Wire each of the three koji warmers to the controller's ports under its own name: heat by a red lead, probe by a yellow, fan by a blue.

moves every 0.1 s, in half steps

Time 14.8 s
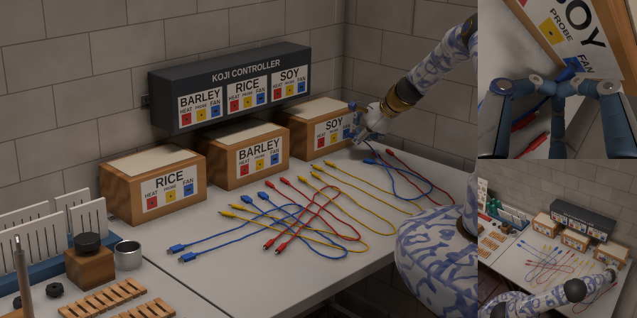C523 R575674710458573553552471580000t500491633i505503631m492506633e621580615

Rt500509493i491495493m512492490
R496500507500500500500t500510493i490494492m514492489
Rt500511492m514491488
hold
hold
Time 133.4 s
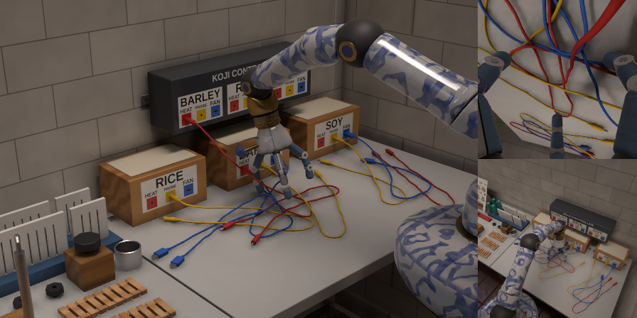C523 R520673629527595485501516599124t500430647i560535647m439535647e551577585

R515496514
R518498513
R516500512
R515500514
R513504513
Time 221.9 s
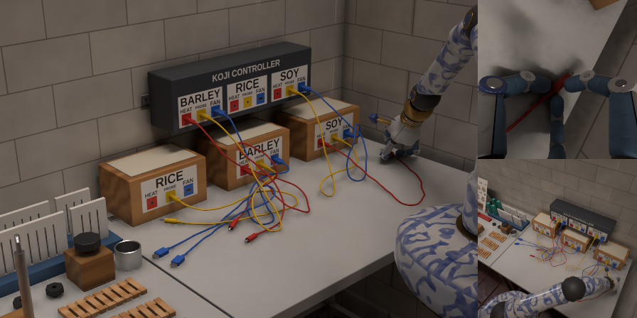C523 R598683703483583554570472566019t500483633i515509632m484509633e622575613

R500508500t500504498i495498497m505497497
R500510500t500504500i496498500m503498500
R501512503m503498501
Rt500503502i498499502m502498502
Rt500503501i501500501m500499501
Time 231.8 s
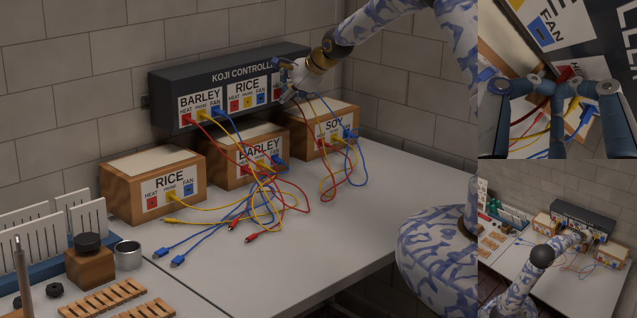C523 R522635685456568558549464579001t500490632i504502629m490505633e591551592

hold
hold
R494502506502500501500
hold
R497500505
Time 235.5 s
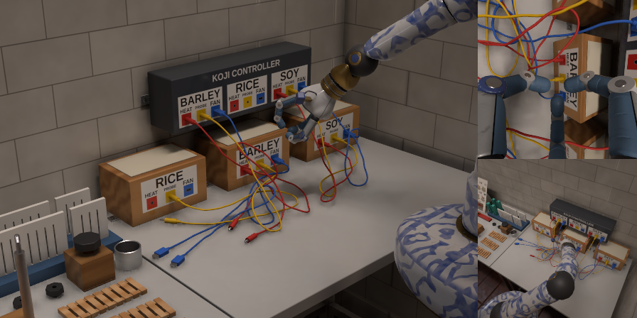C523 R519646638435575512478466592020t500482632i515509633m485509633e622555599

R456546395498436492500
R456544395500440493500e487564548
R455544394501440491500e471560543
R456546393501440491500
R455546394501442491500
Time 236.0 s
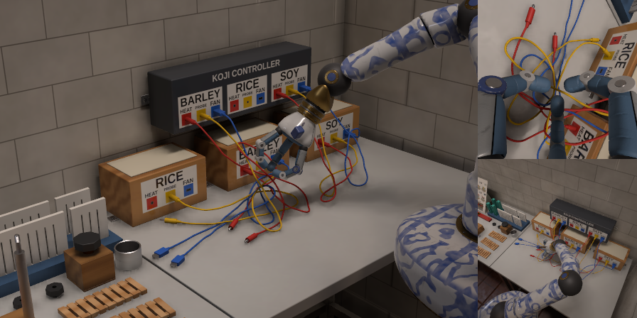C523 R507658609444580478431469566020t500482632i515509633m485509633e617571611

R457548398503442492500
R462566409504442493500
R471580426506444494500
R483574454503458495500
R493558477502472497500e465554511
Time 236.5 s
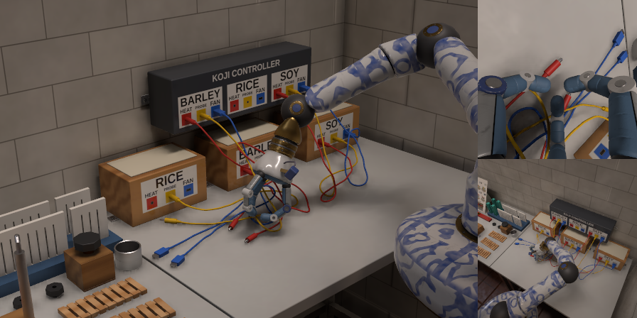C523 R501674590462583459408472528020t500482632i515509633m485509633e598587617

R500532493e487530506
R501512498501496498500e494510501
hold
hold
hold
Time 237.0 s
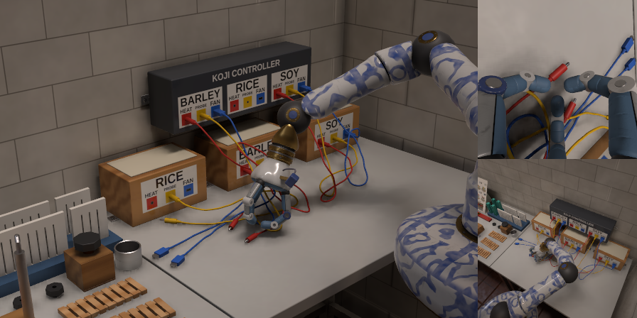C523 R501678589465584458406473522020t500482632i515509633m485509633e596591617

hold
R499498502
hold
hold
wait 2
R498506492499498502500
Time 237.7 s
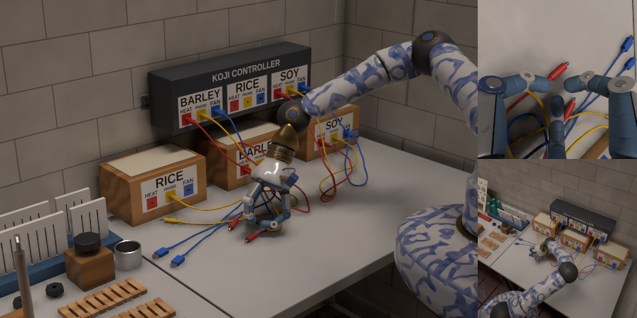C523 R501678589465584458407473523020t500482632i515509633m485509633e596591617

R497512486498498503500
R496518488
R498520492499498502500
R499518497
R500514500t500503500i498498500m502499500
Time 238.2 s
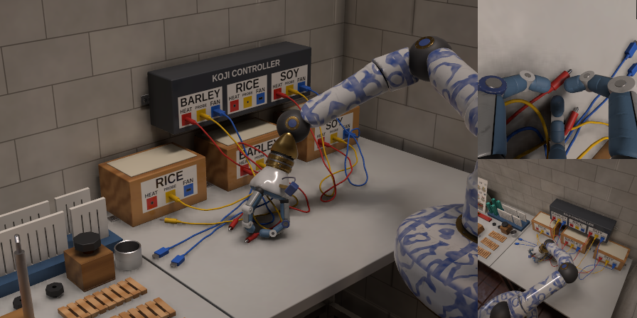C523 R500682587464583456407471521020t500482632i515509633m485509633e595594618

R500510500t500502500i498498499m502499499
R499508497t500504498i495497497m505497497
R498510499t500504498i494497496m506496496
R497512498t500502499i496498498m504498498
Rt500502500i496498498m503498498
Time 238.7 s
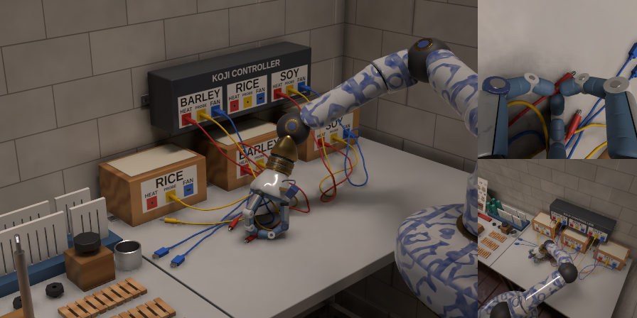C523 R500684587465583456406472521009t500487630i510506630m490506630e594595618

Rt500502500m503498499
hold
Ri498499500m504498499
Rt500502500
Ri497498500
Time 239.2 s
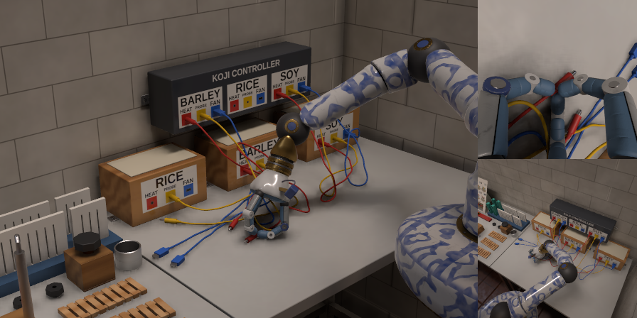C523 R500684587465583456406472521007t500488630i509505629m490506631e594595618

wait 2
Rt500502500i498499500m503498498
Ri497499500
R497508501t500503499i497498499m504497497
R497504501t500504499i496498499m505497497
R497498501t500504498i495497498m506496496
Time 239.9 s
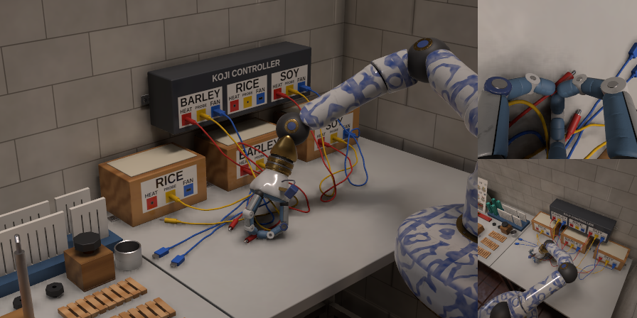C523 R500684587465583456406472521006t500488631i508504629m490506631e594595618

R501490503t500505497i495497498m507496495
R504480505t500506496i495497498m508495495
R507468507t500504498i499500501m504497497
R507462507t500505498i498499500m505496497
R506470506m506495496
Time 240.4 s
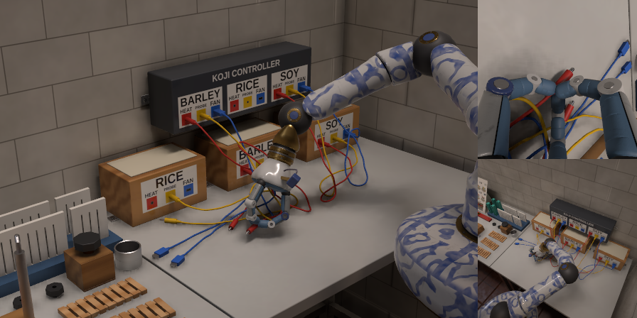C523 R501677588464583456407471521002t500490632i505503629m491506632e597591617

R502484504t500505497i497499499
Rt500505497i497498499m507495495
hold
hold
R517502487498502499500t500507496i495497497m509494494
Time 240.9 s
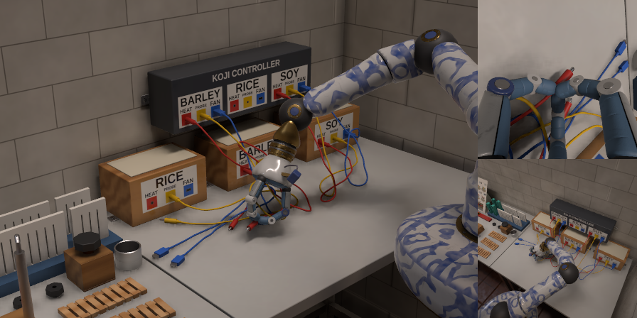C523 R501676588464582456407471522002t500490632i505503629m492506632e597590617

R538502472498506499500m509494493e537484502
R564502457499512502500i494497496
R580502451499516502500t500508495
R591492460499524502500
R593478482497534501500t500509494i493496495m511492491
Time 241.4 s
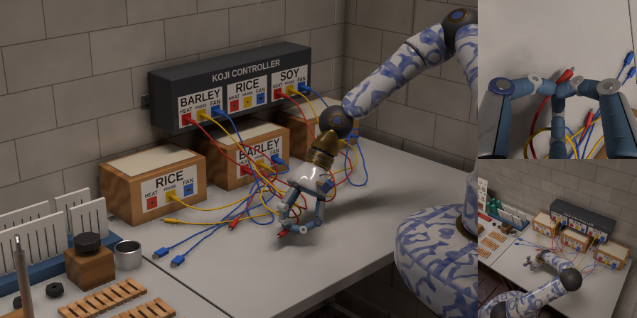C523 R520675578457582462412470537001t500490633i505503630m492506633e610578615

R584464519497542501500t500509493i492495494m512492490
R570452550497548501500t500510493i490494493m513491489
R554444569496552502500
R539442574498552503500
R515440578498552503500t500511492m514491488
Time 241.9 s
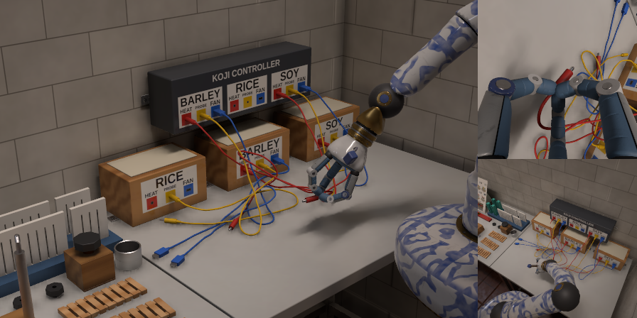C523 R535662594443580484438470573001t500490633i504503630m492506633e631560601

R494438578498552503500
R475440579499554502500
R463440576501552503500
R456442574501552503500
R459442574501552503500
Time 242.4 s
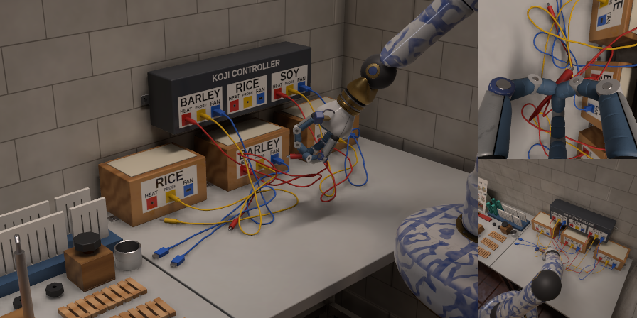C523 R527647615440579512480470593001t500491633i504503630m492506633e623544587

R458440575502552504500
R456442574502552504500
R453448577502552504500
R449456579503550502500
R442470579503544502500e394506470
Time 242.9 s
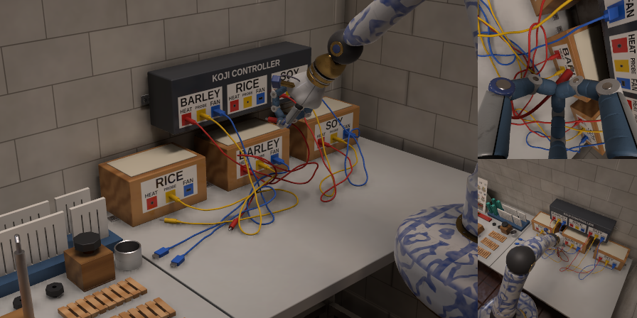C523 R516635634449578536520470593001t500491633i504503630m492506633e599536572

R435488578504536500500
R433508578503530499500
R430518575503526499500
R445518558503520499500
R464514539503512499500
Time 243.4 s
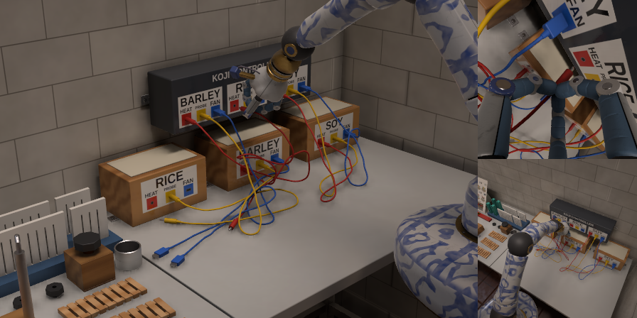C523 R499635655460577550545469584001t500491633i504503630m492506633e575545574

R483510520503506499500
Rt500510493i492495494m512492490
R499502502t500508495i494496496m510493492
hold
hold
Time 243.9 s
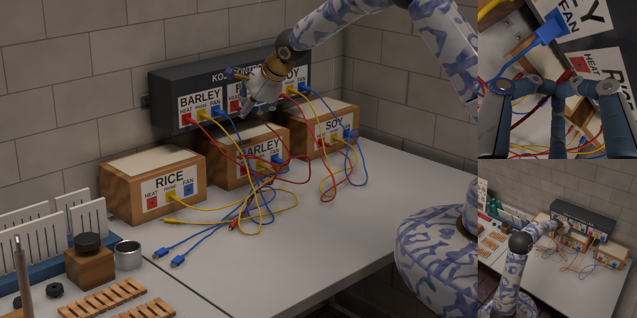C523 R497636657461577551546468583001t500491633i504503630m492506633e572548575

Rt500508494i493496495m511492491
hold
hold
hold
hold
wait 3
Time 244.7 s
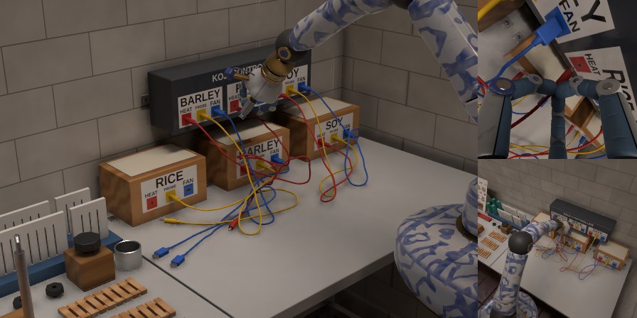C523 R497636657461577551546468583001t500491633i504503630m492506634e572548575

R501496503504502500500
R500494507506504501500
R496496510
R494500510
R493500512
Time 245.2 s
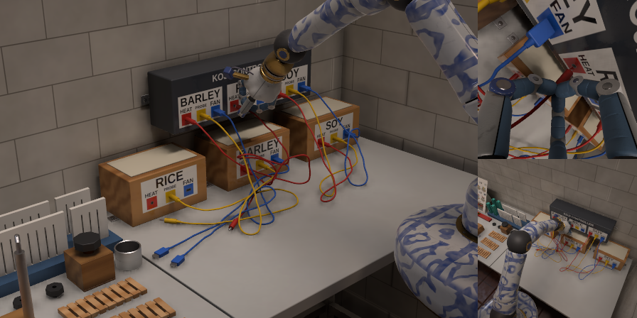C523 R497635658461575554548466581001t500491633i504503630m492506634e570548574

R493500507
Rt500509494
R495500504t500510493i492495493m513492489
Rt500511492i491494492m514491488
Ri490494492
R498498503502500501500m515490488
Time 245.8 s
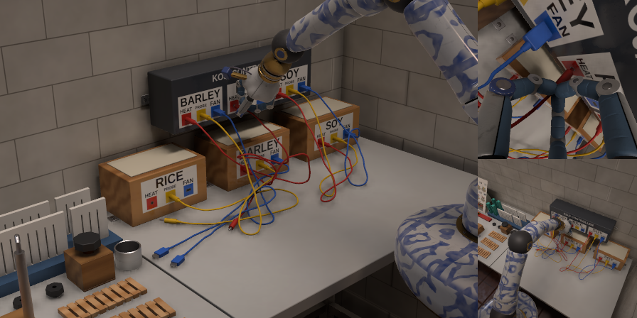C523 R496635659462575554548466581001t500491633i504503630m491506634e569549575

R496500507509500508500
R492500509515500514500
R489498510512500512500
R488498512506500506500
R491498515
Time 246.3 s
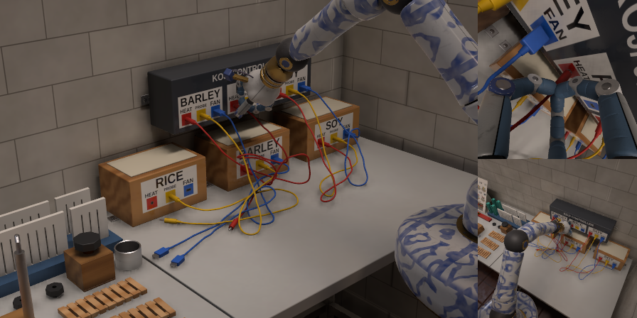C523 R495635660457568559550464579001t500490633i504502630m491505634e567549571

R488500516
R489500514
R487500518
R484500518
R482500522
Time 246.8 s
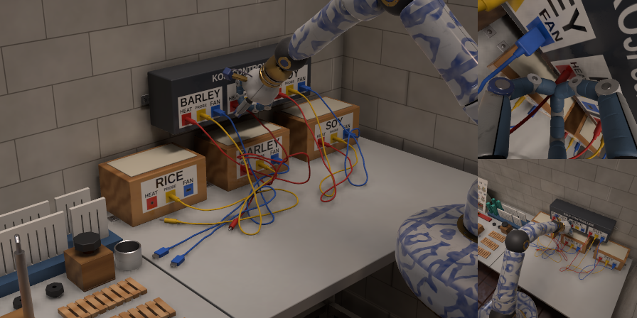C523 R494635661457568559550464579001t500490633i503502630m491505634e566550572

R498504503500500500500
R498502503
hold
hold
hold
hold
